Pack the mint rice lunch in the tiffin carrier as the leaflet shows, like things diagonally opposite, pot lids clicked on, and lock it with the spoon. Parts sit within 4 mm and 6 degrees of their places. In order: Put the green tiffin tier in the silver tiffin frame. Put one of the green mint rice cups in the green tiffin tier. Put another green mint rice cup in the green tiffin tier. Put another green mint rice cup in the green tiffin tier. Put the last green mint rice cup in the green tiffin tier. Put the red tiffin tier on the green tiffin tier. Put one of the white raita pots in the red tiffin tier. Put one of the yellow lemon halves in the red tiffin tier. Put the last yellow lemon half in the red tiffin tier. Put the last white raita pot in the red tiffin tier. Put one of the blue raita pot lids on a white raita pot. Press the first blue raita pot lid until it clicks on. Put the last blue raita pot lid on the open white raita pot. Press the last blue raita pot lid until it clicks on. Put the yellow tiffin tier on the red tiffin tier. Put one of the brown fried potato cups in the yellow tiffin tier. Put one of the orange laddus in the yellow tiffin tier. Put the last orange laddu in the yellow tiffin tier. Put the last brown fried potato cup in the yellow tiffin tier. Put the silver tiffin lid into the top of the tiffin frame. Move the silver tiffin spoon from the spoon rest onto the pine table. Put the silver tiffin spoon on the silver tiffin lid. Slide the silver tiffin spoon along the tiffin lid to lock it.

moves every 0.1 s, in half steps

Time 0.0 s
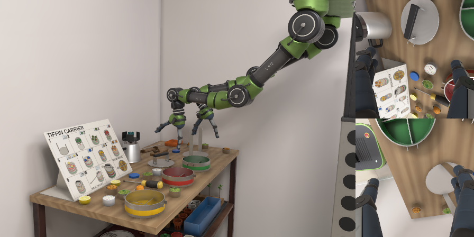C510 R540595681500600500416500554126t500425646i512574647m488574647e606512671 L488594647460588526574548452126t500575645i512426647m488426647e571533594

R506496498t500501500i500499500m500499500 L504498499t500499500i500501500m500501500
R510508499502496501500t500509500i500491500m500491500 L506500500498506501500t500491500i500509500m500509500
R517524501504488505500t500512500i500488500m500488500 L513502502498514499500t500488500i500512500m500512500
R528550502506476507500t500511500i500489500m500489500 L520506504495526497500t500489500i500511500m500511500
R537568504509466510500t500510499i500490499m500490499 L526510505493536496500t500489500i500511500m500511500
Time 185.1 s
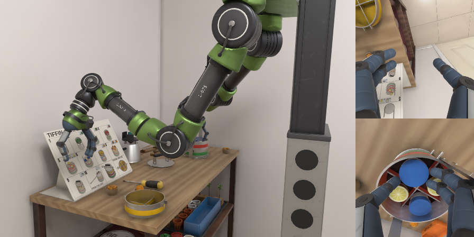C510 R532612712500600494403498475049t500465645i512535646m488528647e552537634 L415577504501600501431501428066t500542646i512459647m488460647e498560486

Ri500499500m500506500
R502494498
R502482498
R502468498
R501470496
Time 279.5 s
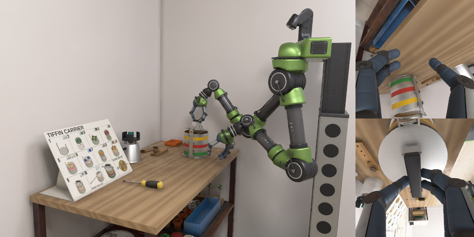C510 R531581721484593466590500457016t500483644i512517646m488517646e611592710 L550614643461587531410470470050t500534645i512466647m488467646e632607566

R502498502502500500500
R502498502502500500500
R502498502504500499500
hold
R502496500504500497500
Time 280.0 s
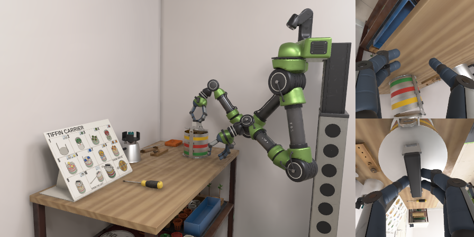C510 R531581722485593468590500457016t500483644i512517646m488517646e610592710 L550614643461587531410470470050t500534645i512466647m488467646e632607566

hold
R502496498502500498500
hold
R502498498502500498500t500519492
hold
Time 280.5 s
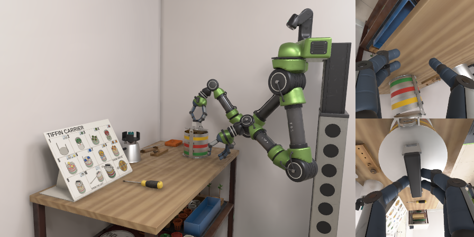C510 R531581721486594469590499457016t500483645i512516646m488517646e610591709 L550614643461587531410470470050t500534645i512466647m488467646e632607566

R502500498504500497500
hold
hold
R502498498502500500500
R500498498502500500500
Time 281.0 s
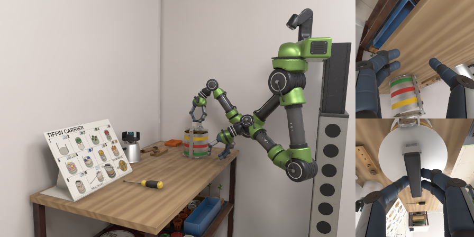C510 R531581721487595471590499457016t500483645i512516646m488517646e609591709 L550614643461587531410470470050t500534645i512466647m488467646e632607566

R500498498504500497500
R500500498
hold
R502500498502500500500
R502498498502500500500
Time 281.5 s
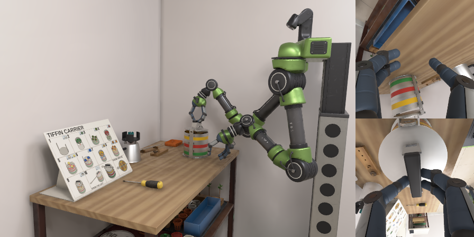C510 R530582721489595472590498457016t500483645i512516646m488517646e609591708 L550614643461587531410470470050t500534645i512466647m488467646e632607566

R502498498504500497500
R502498498
R502500498504500497500
hold
R502498498
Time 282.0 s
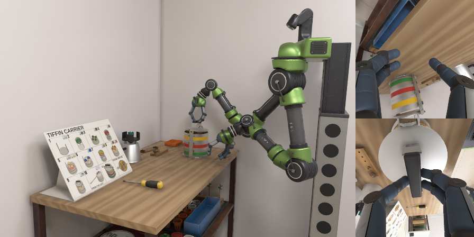C510 R530582721490596474590498457016t500483645i512516646m488517646e608590708 L550614643461587531410470470050t500534645i512466647m488467646e632607566

R502498498502500498500
R500498498504500497500
R500498498
R500498498
R502498498502500500500
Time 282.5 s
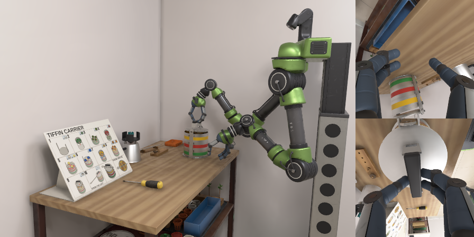C510 R530582721491597476590497457016t500483645i512516646m488517646e607590707 L550614643461587531410470470050t500534645i512466647m488467646e632607566

R502500498504500499500
R501500496504500497500
hold
R500498498502500498500
R500498498
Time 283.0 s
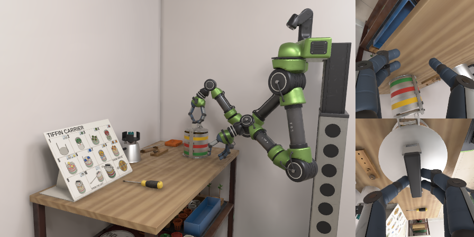C510 R530583720493597477590497457016t500483645i512516646m488517646e607590706 L550614642461587531410470470050t500534645i512466647m488467646e632607566

R500498498504500497500
hold
R502498498
R502500498502500500500
R502500498502500500500
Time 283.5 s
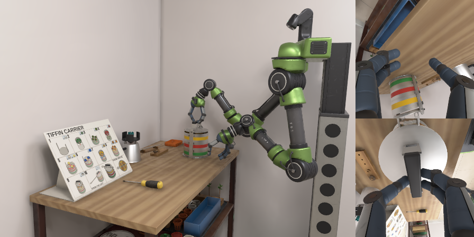C510 R530583720494598479590496457016t500483645i512516646m488517646e606590706 L550614643461587531410470470050t500534645i512466647m488467646e632607566

hold
hold
hold
R502502500
R502506500
R502512500
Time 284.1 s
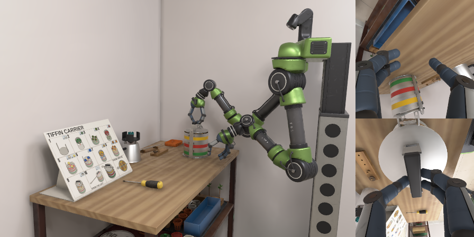C510 R530584720494598480590497457016t500483645i512516646m488517646e607590706 L550614643461587531410470470050t500534645i512466647m488467646e632607566

R504512499t500514495i500487495m500486495
Rt500505499i500496499m500495499
R504504499t500499500i500501500m500501500
Rt500498500i500502500m500502500
Rt500497500i500503500m500503500
Rt500496500i500504500m500504500
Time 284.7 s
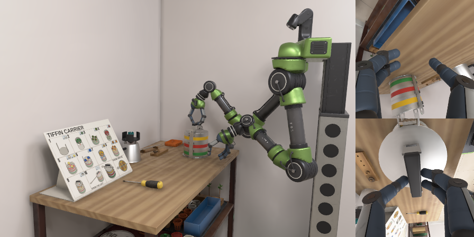C510 R530585720494598480590497457022t500480645i512519647m488519647e608591705 L550614642461587531410470470050t500534645i512466647m488467646e632607566

Rt500495500i500505500m500505500
hold
Rt500497500i500503500
hold
hold
hold
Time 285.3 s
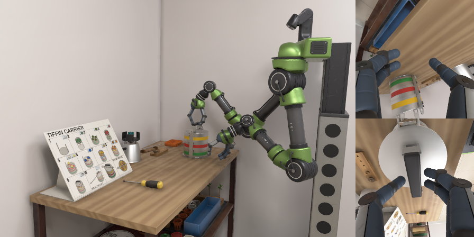C510 R530585720494598480590497457032t500475645i512524647m488524647e608591705 L550614643461587531410470470050t500534645i512466647m488467646e632607566

R502478498 L482496490494502503500
R500458500m500499500 L459492482489506506500
R497446508502502500500t500505499i500495499m500495499 L430482465483510508500
R493448523502504500500t500502500i500498500m500498500 L415472454479512511500
R483462551502512498500t500507498i500494498m500494498 L409462444478514513500
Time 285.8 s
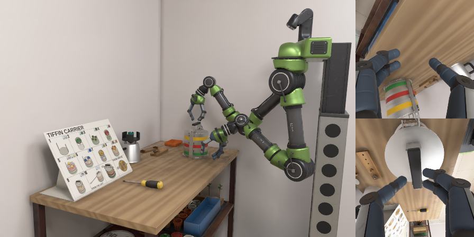C510 R529578722494598480590497456027t500477645i512522646m488521646e604587707 L539611637459588525410464478050t500534645i512466647m488467646e632609572

R473474579502520498500t500500501i500500501m500501500 L415456441478514513500
R464494602502526498500t500499501i500501501 L434456447482512513500
R459514611502528500500i500502501 L454460458487508510500
R463534610504520499500 L474472473
R468546604506512499500 L490484487497502505500
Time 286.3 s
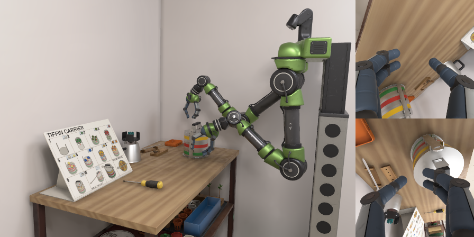C510 R521579742493598482582496442027t500477646i512522647m488522646e599581715 L527604628454587519411456488050t500534645i512466647m488467646e629610580

R478548584506502497500
R487540563506496497500
R493524537
hold
L502500498
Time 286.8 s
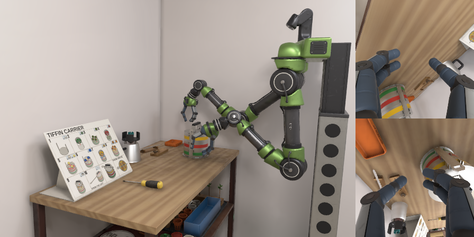C510 R519586753495599485582496443027t500477646i512522647m488522646e600579719 L527604628454587519411455489050t500534645i512466647m488467646e629610580

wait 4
L502498500
L504498499
hold
hold
L502498500
hold
hold
B501503504
B505512516
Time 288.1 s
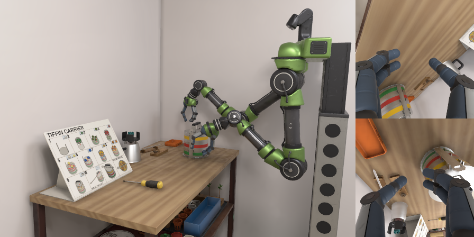C510 R519586753495599485582496444027t500477646i512522647m488522646e600579719 L527603628453587518412455489050t500534645i512466647m488467646e629610579

B510525533
B515537550
B519546562
B521552569
B521554571
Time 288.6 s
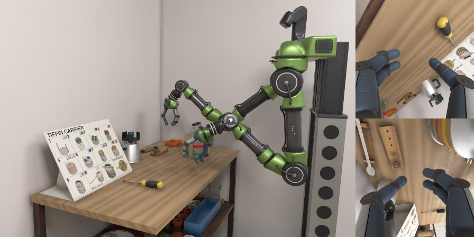C510 R484586711498599484591496459028t500477646i512522647m488522646e570579692 L514604590451587510415455473050t500534645i512466647m488467646e624610561

B519551568
B516543559
L508496503500500500500 B513533546
L505496505 B509521530
B504509514
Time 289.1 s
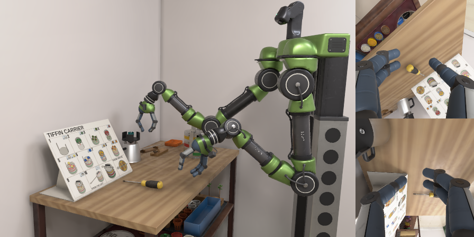C510 R457585660501599485597496477028t500477646i512522647m488522646e545579659 L510604546450587501421455457050t500534645i512466647m488467646e623610539

hold
hold
hold
hold
hold
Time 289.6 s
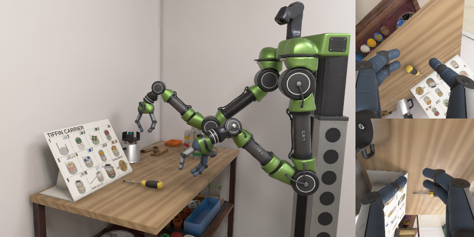C510 R457586660500599484597496477028t500477646i512522647m488522646e545579658 L511603547450587500422455457050t500534645i512466647m488467646e623610539

hold
hold
hold
R504500501 L502500500
R502510500e498510500 L502510500e498512501
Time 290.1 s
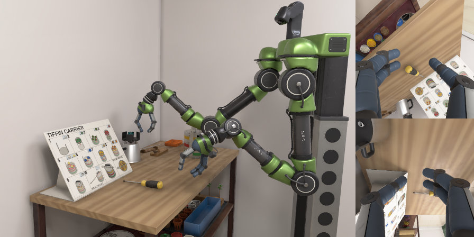C510 R457586660500599484597496478028t500477646i512522647m488522646e545579658 L510603546450587500422455457050t500534645i512466647m488467646e623610539

R500528498e498528500 L502528499e498530501
R500546498e500546500 L502548500e498546500
R502556500e500554500 L502558500e500554500
R502556500e500556500 L500558500e498556500
R502546500e498548501 L502546500e494552501
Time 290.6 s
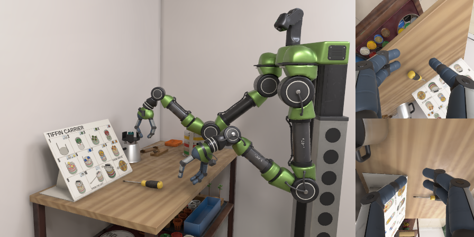C510 R457595660501599484597496477028t500477646i512522647m488522646e545587658 L510612546450587500422455457050t500534645i512466647m488467646e623618539

L502526499e493536503
hold
hold
hold
R504486519500506500500
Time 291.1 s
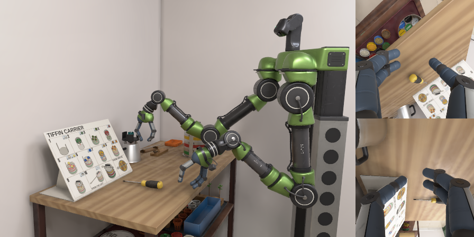C510 R457598660500599484597496477028t500477646i512522647m488522646e545591658 L510616546450587500422455457050t500534645i512466647m488467646e623622539

R500470543502512500500
R498452576502520499500
R496444602502526499500
R494448620505530497500
R492460630505532497500
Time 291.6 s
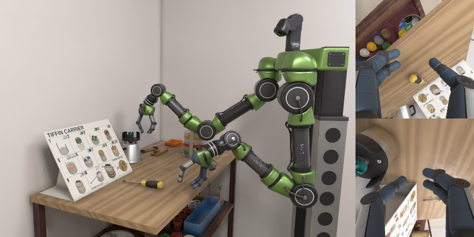C510 R456589677499599486593495463028t500477646i512522647m488522646e541586665 L510616546450587500422455457050t500534645i512466647m488467646e623622539

R488482635507530496500
R488504635507528496500
R487528633507526496500
R486548628507522496500
R485562622507520496500
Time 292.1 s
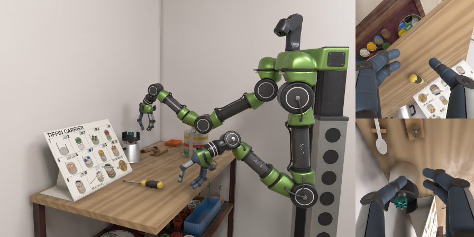C510 R453592704501599490584494446028t500477646i512522647m488522646e539579676 L510616546450587500422455457050t500534645i512466647m488467646e623622539

R486572618507518496500
R490580613507516496500
R491584609507512497500
R494588603507510497500
R496584596507508497500
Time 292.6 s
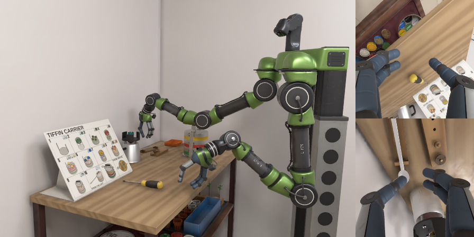C510 R451609727504600494578493437028t500477646i512522647m488522646e540575685 L510616546450587500422455457050t500534645i512466647m488467646e623622539

R499570580506508499500
R502554560506506499500
R502530535
R503514515
hold
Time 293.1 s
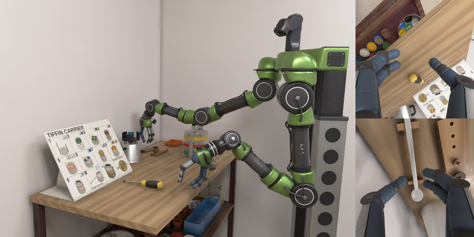C510 R451618738504600496575494435028t500477646i512522647m488522646e539570690 L510616546450587500422455457050t500534645i512466647m488467646e623622539

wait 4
R501498496
R501496496
hold
hold
hold
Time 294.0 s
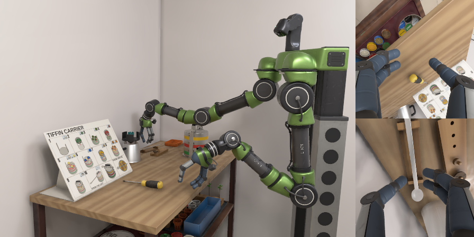C510 R451618737504600497576495435028t500477646i512522647m488522646e539571690 L510616546450587500422455457050t500534645i512466647m488467646e623622539

R503514497500498500500
R503530497500496500500
R505544497500494500500
R505544497
R504542499
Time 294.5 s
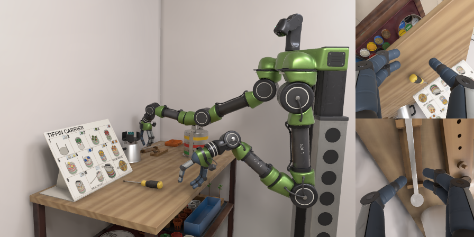C510 R451624737504600497577494437028t500477646i512522647m488522646e540572689 L510616546450587500422455457050t500534645i512466647m488467646e623622539

R503536497
R502524499
hold
hold
Rt500505500i500495500m500496500
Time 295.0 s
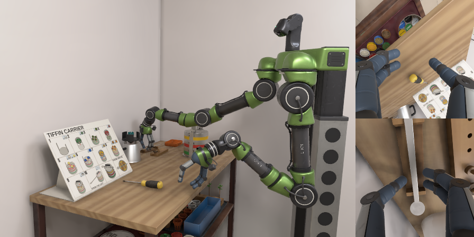C510 R451630737504600497577495437028t500477646i512522647m488522646e540572689 L510616546450587500422455457050t500534645i512466647m488467646e623622539

hold
Rt500505500i500495500m500496500
Rt500505500i500494500m500495500
Rt500505500i500495500
Rt500505500i500494500m500495500
